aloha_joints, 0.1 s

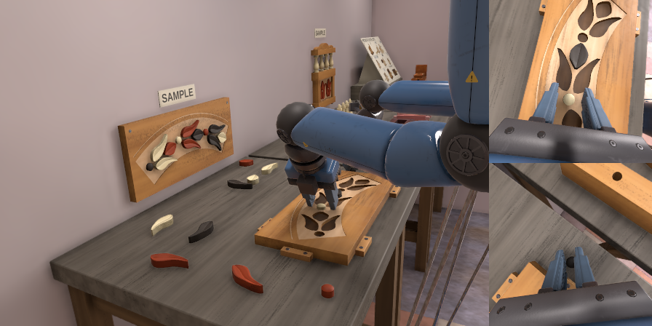R joints 12 -23 113 -15 -67 -147, 363 -327 26, 34 -31 -89, -67 -74 0, 17. L joints -28 -10 103 28 -78 116, 341 -37 36, 1 -53 -85, -100 -2 0, 40. Torso joints 746. Base. Camera 68 689 366, 51 -81 -30, -85 -52 -7
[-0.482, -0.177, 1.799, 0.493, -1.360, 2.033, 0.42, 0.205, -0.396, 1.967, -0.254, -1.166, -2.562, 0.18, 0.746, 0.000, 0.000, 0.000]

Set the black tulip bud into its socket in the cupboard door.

[-0.481, -0.179, 1.828, 0.491, -1.383, 2.045, 0.42, 0.208, -0.397, 1.988, -0.250, -1.186, -2.571, 0.00, 0.746, 0.000, 0.000, 0.000]
